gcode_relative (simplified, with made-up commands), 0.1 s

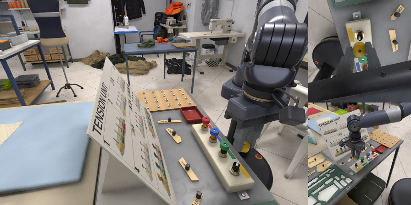R 663 143 133, 0 0 -100, 86 -51 0, 25. Base. Camera 1023 185 419, -64 -58 -50, -66 75 -2

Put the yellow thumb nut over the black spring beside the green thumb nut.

G91 G1 X0.3 Y0.2 Z-8.7 A0.2 B0.2 C0.0 S18.5
